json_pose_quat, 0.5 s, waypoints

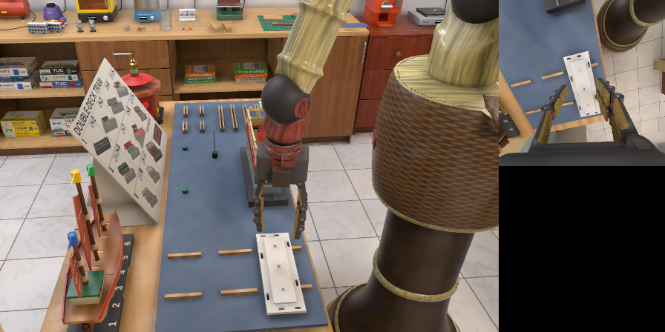R 411 380 119, 0 -2 -100, -100 -6 0, 62. Base. Camera 362 1058 711, 13 -82 -56, -99 -17 1
{"arm": {"position": [0.411, 0.380, 0.119], "rotation": [0.010, 0.728, -0.686, 0.008], "gripper": 0.062}, "base": [0.000, 0.000, 0.000]}

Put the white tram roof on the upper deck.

{"arm": {"position": [0.404, 0.410, 0.054], "rotation": [0.005, 0.791, -0.612, 0.001], "gripper": 0.090}}
